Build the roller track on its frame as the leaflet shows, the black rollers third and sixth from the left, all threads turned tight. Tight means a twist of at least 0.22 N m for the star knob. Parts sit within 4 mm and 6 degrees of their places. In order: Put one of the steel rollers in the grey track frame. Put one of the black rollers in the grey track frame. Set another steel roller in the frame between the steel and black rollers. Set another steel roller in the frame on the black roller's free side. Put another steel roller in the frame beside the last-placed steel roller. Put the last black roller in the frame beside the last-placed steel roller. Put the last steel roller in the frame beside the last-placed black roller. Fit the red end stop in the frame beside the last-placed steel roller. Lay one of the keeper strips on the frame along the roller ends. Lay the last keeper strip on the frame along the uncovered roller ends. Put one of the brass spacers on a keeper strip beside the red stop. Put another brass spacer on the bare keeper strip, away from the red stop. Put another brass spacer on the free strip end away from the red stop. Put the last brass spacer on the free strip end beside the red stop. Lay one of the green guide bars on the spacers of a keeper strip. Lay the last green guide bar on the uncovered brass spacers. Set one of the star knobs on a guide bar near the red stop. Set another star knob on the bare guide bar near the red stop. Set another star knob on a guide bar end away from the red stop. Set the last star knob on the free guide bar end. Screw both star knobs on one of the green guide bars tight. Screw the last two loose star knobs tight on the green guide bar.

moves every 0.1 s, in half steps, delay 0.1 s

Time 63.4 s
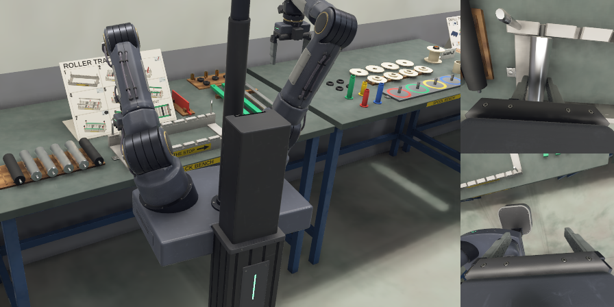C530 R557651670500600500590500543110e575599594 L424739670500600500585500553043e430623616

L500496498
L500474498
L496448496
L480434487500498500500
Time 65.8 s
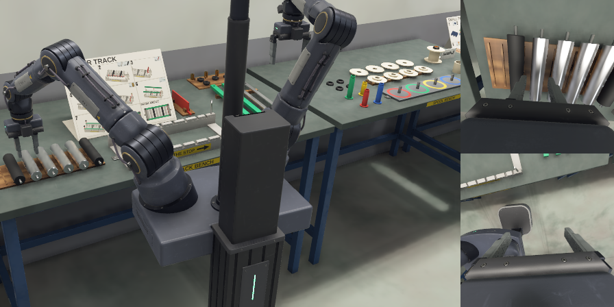C530 R557651670500600500590500543110e575599594 L344732634501600500584500554043e394630591

hold
hold
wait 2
L504498500
hold
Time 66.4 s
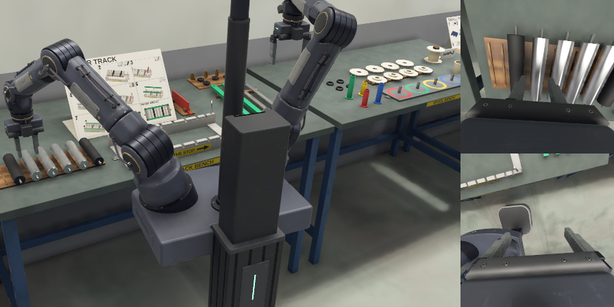C530 R557651670500600500590500543110e575599594 L344732634500600500584500554043e394630591

hold
L500498498
hold
L502508498
L502526498502502500500
L500538498
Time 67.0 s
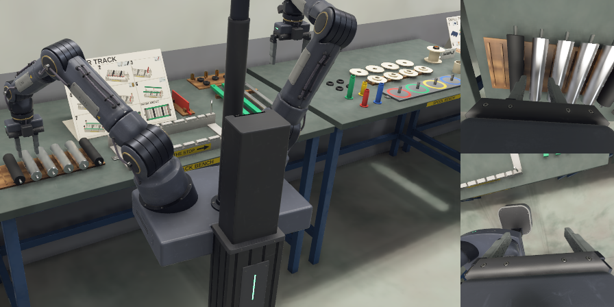C530 R557651670500600500590500543110e575599594 L345732634500600500584500554043e394630591

L500536498
L502532500
L502528500
L502522498
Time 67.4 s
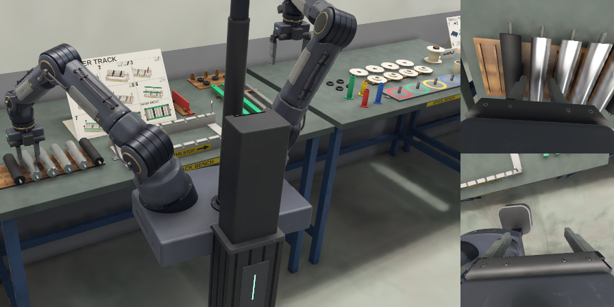C530 R557651670500600500590500543110e575599594 L345741634501600500585499553043e391635593

hold
L500500498
hold
L502498498500500500483
